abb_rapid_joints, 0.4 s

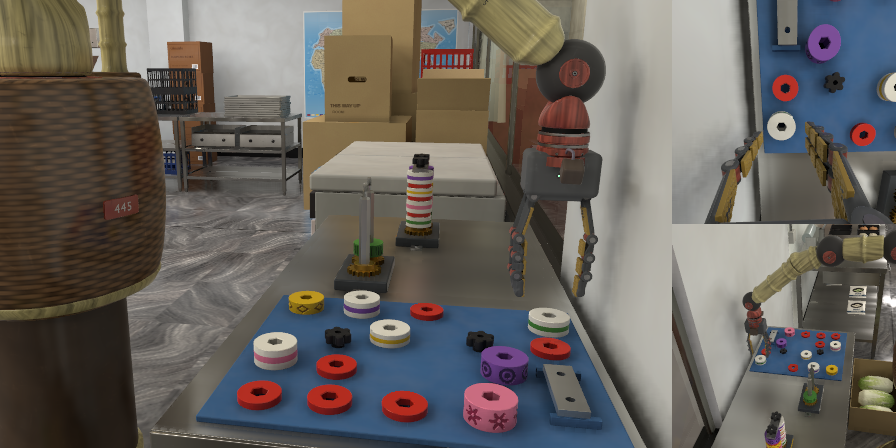R joints -19 68 18 45 0 49 -95, 768 255 80, -1 0 -100, -92 -40 1, 68. Torso joints 490. Base. Camera 935 -570 361, -51 82 -25, 85 53 0
MoveAbsJ [-18.9,67.7,17.9,45.0,0.4,49.4,-94.8], vmax, fine, tool0;
g_MoveTo 68.2;
Set_torso [490.4];
Set_base [0.0,0.0,0.0];

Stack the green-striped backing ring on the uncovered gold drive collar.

MoveAbsJ [-18.8,69.9,17.6,43.4,0.2,48.5,-94.7], vmax, fine, tool0;
Set_base [0.0,-0.1,0.0];
